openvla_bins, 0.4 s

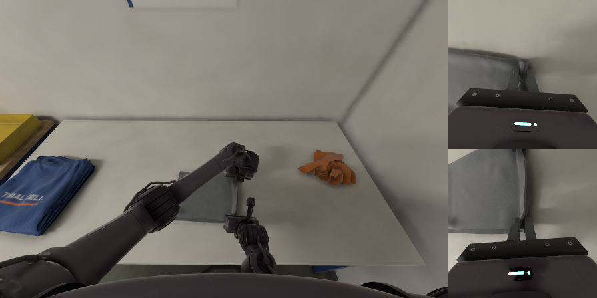R 39 270 680, -21 10 97, 97 16 19, 10. L 42 133 796, -23 40 89, 97 15 18, 14. Base. Head 0 50. Camera 1514, 0 -64 -77

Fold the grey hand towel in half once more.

127 128 128 128 129 127 12 127 129 128 128 127 129 13 128 128 128 128 128
